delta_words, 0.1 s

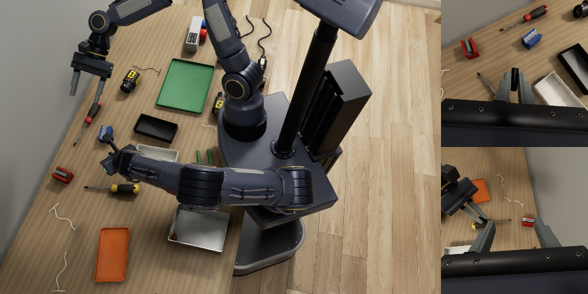R -387 946 692, -29 62 -73, -96 -17 24, 64. L -320 1116 568, -47 74 48, 76 6 64, 11. Base. Camera 1290, 3 88 48, 100 -4 0

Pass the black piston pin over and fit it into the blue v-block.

R left 11 up 10 away 16 tipaway 0 L left 9 down 6 away 25 tipnear 5 cw 6 tipleft 5 close 11 B500500500
